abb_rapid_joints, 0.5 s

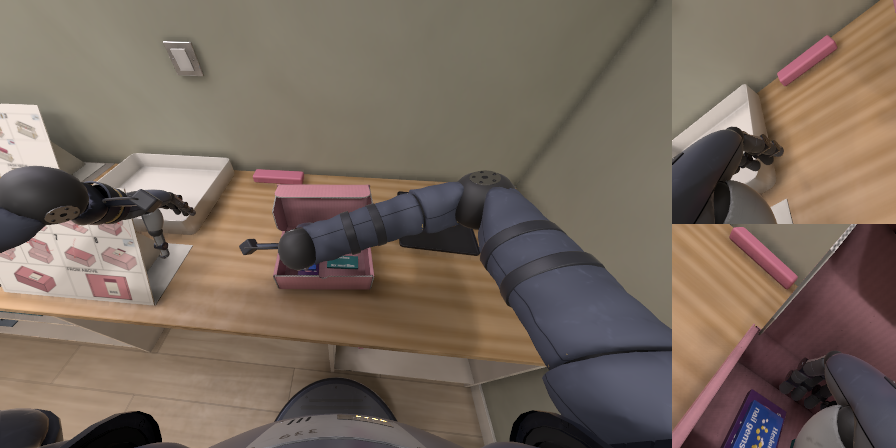R joints 84 5 -105 105 40 -88 108, 473 79 867, 8 0 -100, 100 -1 8, 69, tips 15 5 124, 21 88 125, 4 90 126, -13 89 122, -27 87 110. L joints 47 88 -42 130 67 -67 45, 448 353 990, 0 0 -100, -100 0 0, 96, tips 15 12 123, 21 -106 124, 4 -106 125, -13 -107 121, -28 -105 102. Torso joints 665. Base. Head 0 49. Camera 128 0 1374, 66 0 -75, 0 -100 0
T_ROB_R: MoveAbsJ [83.9,5.2,-104.5,105.5,39.7,-88.3,107.9], vmax, fine, tool0;
T_ROB_R: g_MoveTo 69.4;
T_ROB_R: Set_thumb [14.9,4.9,124.2];
T_ROB_R: Set_index [20.7,88.3,125.1];
T_ROB_R: Set_middle [4.0,90.4,125.8];
T_ROB_R: Set_ring [-12.9,88.6,122.0];
T_ROB_R: Set_little [-26.7,86.9,109.8];
T_ROB_L: MoveAbsJ [47.0,88.4,-42.3,129.8,66.6,-67.0,45.2], vmax, fine, tool0;
T_ROB_L: g_MoveTo 96.0;
T_ROB_L: Set_thumb [15.1,12.4,122.9];
T_ROB_L: Set_index [21.3,-106.2,124.0];
T_ROB_L: Set_middle [4.3,-106.2,125.5];
T_ROB_L: Set_ring [-12.7,-106.6,121.2];
T_ROB_L: Set_little [-27.8,-104.9,101.9];
Set_torso [664.8];
Set_base [0.0,0.0,0.0];
Set_head [-0.1,48.6];

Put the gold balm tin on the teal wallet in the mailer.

T_ROB_R: MoveAbsJ [88.7,5.7,-100.1,124.0,42.1,-104.8,116.2], vmax, fine, tool0;
T_ROB_R: g_MoveTo 68.5;
T_ROB_R: Set_thumb [14.8,5.1,124.3];
T_ROB_R: Set_index [20.8,88.9,125.1];
T_ROB_R: Set_middle [3.6,88.9,125.5];
T_ROB_R: Set_ring [-12.8,88.8,122.0];
T_ROB_R: Set_little [-27.9,90.1,108.5];
T_ROB_L: MoveAbsJ [47.0,88.3,-42.3,129.8,66.5,-67.1,45.3], vmax, fine, tool0;
T_ROB_L: Set_thumb [14.9,12.3,122.9];
T_ROB_L: Set_index [21.2,-106.7,123.9];
T_ROB_L: Set_middle [4.3,-106.8,124.7];
T_ROB_L: Set_ring [-12.7,-106.4,121.2];
T_ROB_L: Set_little [-27.8,-104.9,102.0];
